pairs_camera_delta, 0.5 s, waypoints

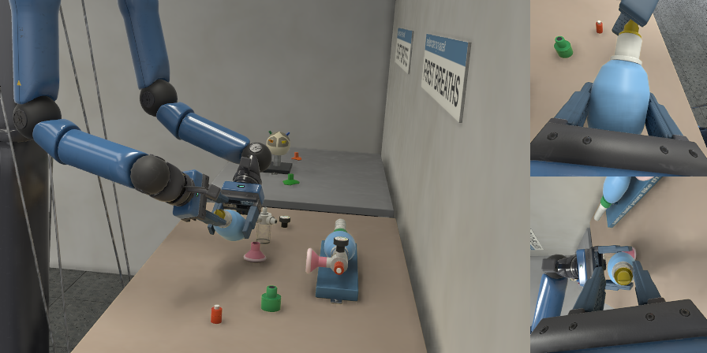R -99 73 1609, 55 34 76, -7 93 -36, 42. L -81 120 1693, -27 74 -61, -95 -9 31, 74. Base. Camera 589, 6 -97 -21

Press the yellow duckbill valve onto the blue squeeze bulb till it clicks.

R: position x=-5 y=+4 z=-44 rotation rx=-14.5 ry=-1.7 rz=+1.2 grip=+3 | L: position x=+2 y=-1 z=+4 rotation rx=+1.9 ry=+4.2 rz=-3.7 grip=-15 | base forward=+0 left=+0 turn_left=+0.0
